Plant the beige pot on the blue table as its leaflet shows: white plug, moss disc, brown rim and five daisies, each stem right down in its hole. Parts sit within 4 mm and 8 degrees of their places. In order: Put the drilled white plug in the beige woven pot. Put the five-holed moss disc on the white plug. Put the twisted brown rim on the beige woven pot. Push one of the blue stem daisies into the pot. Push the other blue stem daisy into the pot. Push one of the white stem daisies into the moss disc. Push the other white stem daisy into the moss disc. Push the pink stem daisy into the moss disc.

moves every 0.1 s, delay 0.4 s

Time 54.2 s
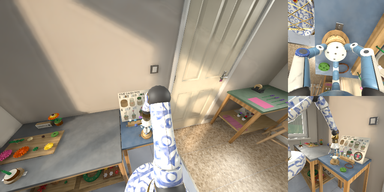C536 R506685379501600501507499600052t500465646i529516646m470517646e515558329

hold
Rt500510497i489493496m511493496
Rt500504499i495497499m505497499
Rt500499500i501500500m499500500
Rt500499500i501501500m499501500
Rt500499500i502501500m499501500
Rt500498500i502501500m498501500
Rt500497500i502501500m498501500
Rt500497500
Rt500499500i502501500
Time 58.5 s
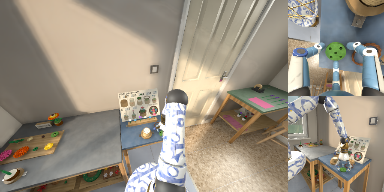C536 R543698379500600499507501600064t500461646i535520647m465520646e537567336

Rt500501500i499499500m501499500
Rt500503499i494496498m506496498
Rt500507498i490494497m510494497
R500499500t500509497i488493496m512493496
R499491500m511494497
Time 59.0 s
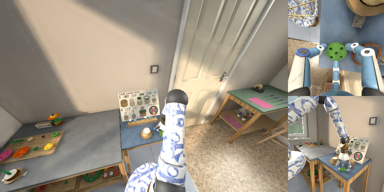C536 R543698379500600500507500600055t500466647i530518647m468518647e537567336

R495482500500498500500
R482474499500492500500
R469470499500485500500
R461473499500482500500
R460478499500482500500
R459482499499482500500
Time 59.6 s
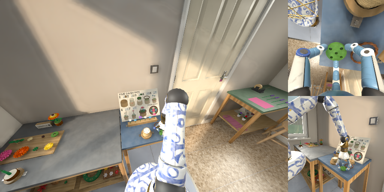C536 R542694379500600500506500600052t500467646i529517646m469518646e536564335

R459486499499482501500
R459491499500482501500
R463495499500483500500
R474501499500488500500
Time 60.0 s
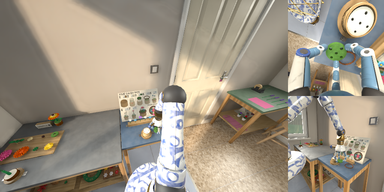C536 R527683379500600500482500598052t500467646i529517646m469518646e529557328

R487507499500494501500
R496506500
hold
hold
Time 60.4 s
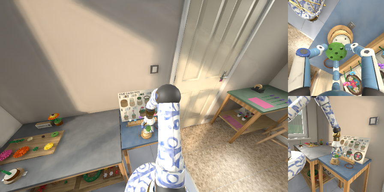C536 R510679378501600500457500590052t500467646i529517646m469518646e523555326

hold
hold
R500501500
R500502500
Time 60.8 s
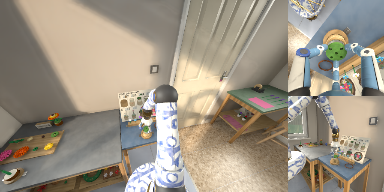C536 R507681378500600500452500588052t500467646i529517646m470518646e521556328

R500503500
R500503499
R500504499
R500504500
R500505500
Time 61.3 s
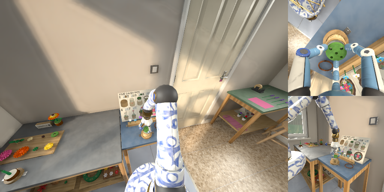C536 R507681378500600500452500588052t500467646i529517646m470518646e521557328

R501505500
R501505500
R500504500
R500503500
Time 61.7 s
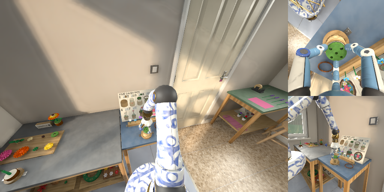C536 R507683378500600500452500588052t500467646i529517646m469518646e521557329

R500500500
hold
hold
hold
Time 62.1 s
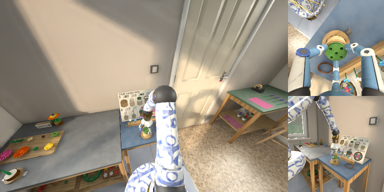C536 R507685378500600500452500588052t500467646i529517646m469518646e521558330

hold
hold
Rt500505499i493496498m507496499
Rt500501500i498499500m502499500
Rt500499500i501500500m499500500
Rt500499500i501501500m499501500
Rt500498500i502501500m498501500
Rt500497500i502501500m498501500
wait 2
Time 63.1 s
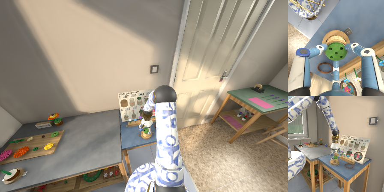C536 R507685378500600500452500588055t500465647i531518647m468518646e521558330

Rt500499500i501501500
Rt500499500
hold
Rt500499500i501500500
hold
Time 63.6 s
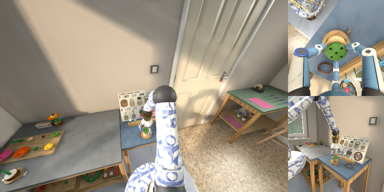C536 R507685378500600500452500588061t500462647i533519647m466519646e521558330

R500498500
R500492500
R504487503t500496500i504502500m497502500
R516488511t500490500i508505500m492505500
R527492521500500499500t500486500i513508500m487507500
R535498526t500485500i514508500m486508500
R538504528i510506500
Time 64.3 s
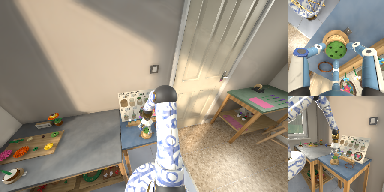C536 R507682378500600500452500588062t500461647i534519647m466520646e521558329

R540508530
R538511529
R533514525
R526516519
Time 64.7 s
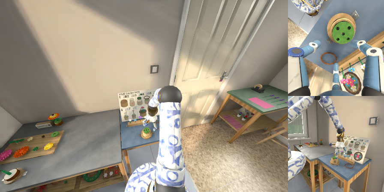C536 R519680387500600500452500588093t500445647i547527647m453527647e527559331

R515515511
R505512504
hold
R500502500
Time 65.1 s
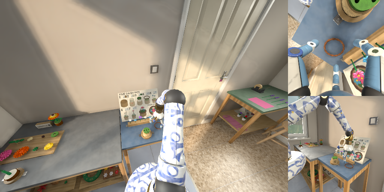C536 R535685399500600499452501588099t500442647i550529647m450529646e535568338

R500500500
hold
hold
R500504500
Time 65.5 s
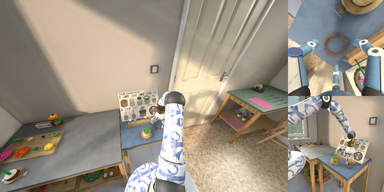C536 R537689401501600500452501588100t500442647i550529647m450529646e537573341

R500509500
R500515500
R500519500t500504500i498499500m503498500
R501516500t500507500i496498500m505497500
R501510500t500506500
Rt500502500i496498500m505497500
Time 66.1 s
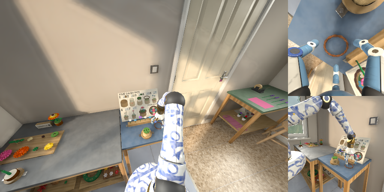C536 R537691401501600500452500588100t500442647i550529647m450529646e537574341

Ri496498500m505497500
Rt500501500i496498500
Rt500504500i496497500m505497500
Rt500505500i496497500m504498500
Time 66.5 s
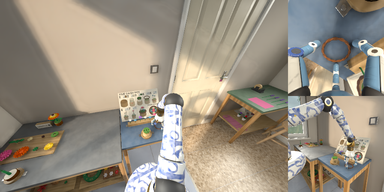C536 R537698401501600500452501588091t500448647i547528647m454527646e537578344

Rt500505500i500499500m501500500
Rt500502500i496498500m504498500
Rt500506499i491495499m509495499
R499499500t500509499i486492498m513492498
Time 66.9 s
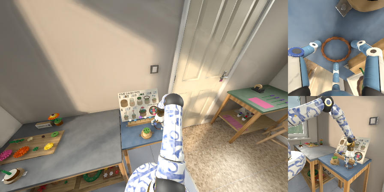C536 R537698401500600500452500588083t500450647i544525647m459524646e537578344

R499492499i487493498
R497483497
R487474490
R476468483
R469469478i489494499
R466473475
